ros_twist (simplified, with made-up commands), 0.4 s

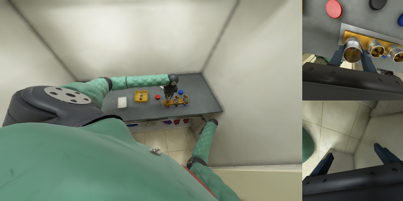R 731 -232 577, 0 0 -100, 95 -30 0, 110. L 672 220 933, 0 0 -100, 67 -74 0, 46. Base. Head 34 55. Camera 123 44 1678, 46 31 -83, 56 -83 0

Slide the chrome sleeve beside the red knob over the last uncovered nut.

right_twist: {linear: {x: 0.000, y: 0.000, z: 0.000}, angular: {x: 0.00, y: 0.00, z: 0.00}}
right_gripper: {position: 0.110}
left_twist: {linear: {x: -0.001, y: -0.001, z: -0.009}, angular: {x: 0.00, y: 0.00, z: 0.00}}
left_gripper: {position: 0.036}
cmd_vel: {linear: {x: 0.000, y: 0.000}, angular: {z: 0.000}}
head: {pan: 0.00, tilt: 0.00}
